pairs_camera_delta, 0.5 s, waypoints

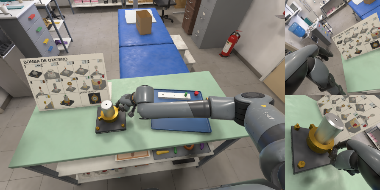R -83 85 731, 0 64 77, -79 -47 39, 0, tips 36 77 95, 29 110 121, 6 40 65, -13 38 59. L -460 11 281, 0 64 77, 43 69 -58, 96, tips 17 13 122, 29 -106 123, 6 -107 125, -18 -107 121. Base. Head -8 50. Camera 679, 0 -64 -77

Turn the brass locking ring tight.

R: position x=+16 y=+45 z=-35 rotation rx=+0.1 ry=+7.0 rz=+8.6 thumb thumb_x=+0 thumb_y=+0 thumb_z=+0 index index_x=+0 index_y=+0 index_z=+0 middle middle_x=+0 middle_y=+0 middle_z=+1 ring ring_x=+0 ring_y=+0 ring_z=+0 | L: position x=-1 y=+0 z=+0 | base forward=+0 left=+0 turn_left=+0.0 | head pan=+0.1 tilt=+0.0
